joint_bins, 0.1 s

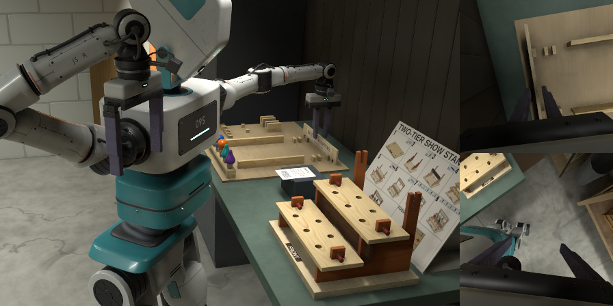R joints 28 121 28 121 150 -115 46, 179 -320 371, 0 0 -100, 0 -100 0, 128. L joints 77 87 -74 35 87 -91 -102, 249 801 75, 0 0 -100, -76 -65 0, 30. Torso joints 386. Base. Camera 771 -1146 786, -39 84 -37, 90 43 2

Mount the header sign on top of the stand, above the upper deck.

128 128 128 128 128 128 128 255 124 127 126 127 133 131 128 59 128 128 128 128
